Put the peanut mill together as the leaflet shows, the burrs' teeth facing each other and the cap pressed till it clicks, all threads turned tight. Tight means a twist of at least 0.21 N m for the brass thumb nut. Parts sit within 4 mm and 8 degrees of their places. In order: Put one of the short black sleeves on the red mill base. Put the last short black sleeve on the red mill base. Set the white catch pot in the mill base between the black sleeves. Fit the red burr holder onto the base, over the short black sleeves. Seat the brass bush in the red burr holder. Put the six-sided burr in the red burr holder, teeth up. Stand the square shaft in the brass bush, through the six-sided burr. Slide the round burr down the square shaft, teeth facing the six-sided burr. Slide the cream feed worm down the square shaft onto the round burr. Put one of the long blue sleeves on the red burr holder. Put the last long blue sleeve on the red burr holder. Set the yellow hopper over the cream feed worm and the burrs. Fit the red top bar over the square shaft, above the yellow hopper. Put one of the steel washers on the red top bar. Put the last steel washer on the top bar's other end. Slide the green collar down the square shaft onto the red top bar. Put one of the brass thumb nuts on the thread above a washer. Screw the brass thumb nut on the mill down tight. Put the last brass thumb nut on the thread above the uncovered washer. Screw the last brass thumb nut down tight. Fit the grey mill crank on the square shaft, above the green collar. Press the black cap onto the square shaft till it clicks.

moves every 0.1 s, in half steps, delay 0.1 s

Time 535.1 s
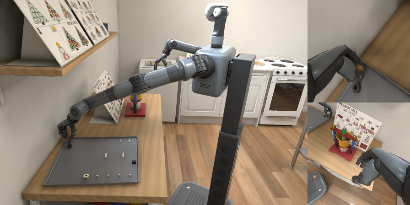C523 R521617678522594473402522497040t517518624i526575625m506575624r485575621e622584688 L385676524500600499593500464020t517473623i525437625m506437625r487459567e487588507

Lt500496500i499506500m500505500
Lt500499501i499506500m500505500
Lt501497499i500503499m500502499
Lt501489497i500505497m500504497r500500498
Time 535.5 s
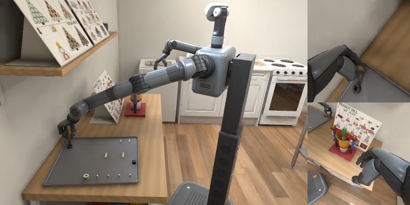C523 R521617678522594473402522497040t517518624i526575625m506575624r485575621e622584688 L385676524500600500593500464015t516473624i524442626m506442625r487459567e487588507

Lt502480494i499507496m500506496r500500497
Lt502480493i499508496m500507496
L500496500t502481494i499510497m500509496r500500497
L500488500r500500497
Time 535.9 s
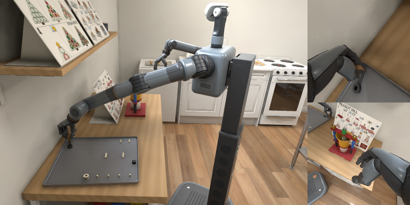C523 R520617678522594473402522497040t517518624i526575625m506575624r485575621e622584688 L385676524500600499593500464012t517470623i525442624m506441624r487459564e487588507

L498476501
L500468500503498501500r500500497e496466479
L500464500e496464479
L502466499e499468479
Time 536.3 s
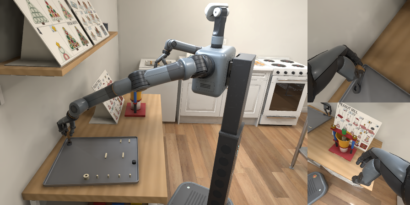C523 R520617678522594473402522497040t517518624i526575625m506575624r485575621e622584688 L385669524500600500594501465011t517470623i524442625m506442624r487459560e486581503

L503474501r500499497e499476487
Le499490494
hold
hold
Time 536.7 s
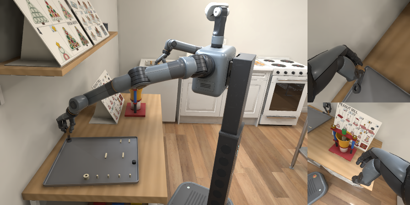C523 R521617678522594473402522497040t517518624i526575625m506575624r485575621e622584688 L385666524500600500594500465011t517470623i524442625m506442624r487458557e486578501

Lr500499499
L501486502
L502466503
L520452521500502500500
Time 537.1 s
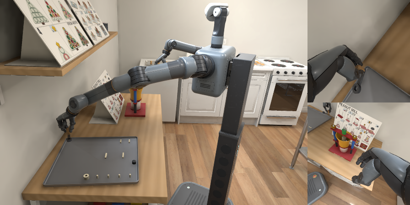C523 R520617678522594473402522497040t517518624i526575625m506575624r485575621e622584688 L385663525500600500594500465011t517470623i524442625m506442624r486458556e487575499

L549452550500504500500
L572460568500506500500
L581464579502506499500
L584464582503506498500e521460466
